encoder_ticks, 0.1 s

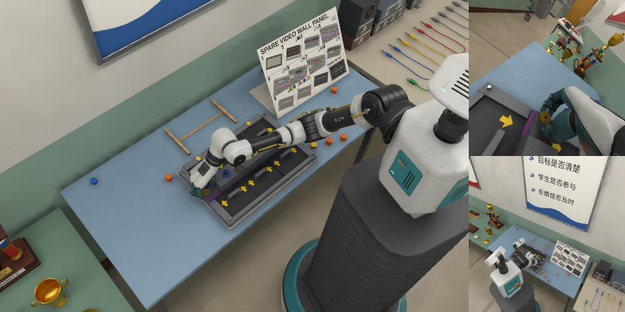R joints 7 34 96 41 -66 -9, 480 -393 57, -1 0 -100, 98 22 -1, 17, tips 13 31 124, 25 63 125, 5 63 124, -10 40 59, -21 40 54. Torso joints 398. Base. Camera 711 329 1367, -24 -51 -82, -90 44 -1
2132,2439,3145,2511,1299,1940,17,13,31,124,25,63,125,5,63,124,-10,40,59,-21,40,54,398,0,0,2048

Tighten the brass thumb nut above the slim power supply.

2119,2346,3174,2228,1273,2251,2,18,57,114,22,50,120,5,51,119,-10,41,58,-21,40,53,398,0,0,2048
